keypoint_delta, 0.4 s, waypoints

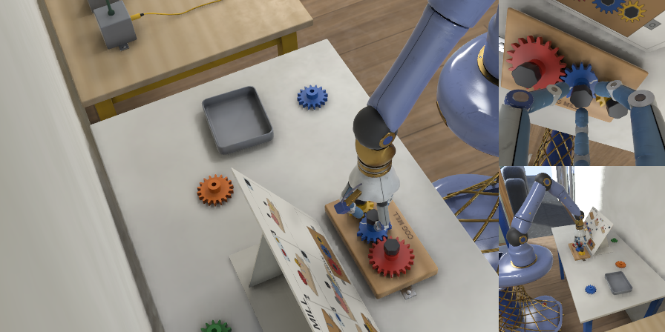R 98 1223 845, 0 100 0, -26 0 96, 37, tips 0 -27 146, 23 13 146, -23 13 147. Base. Camera 1300, -9 78 62, 99 11 0

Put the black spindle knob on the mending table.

R500503500449499505551499495t500501500i499500500m500500500 B500500500
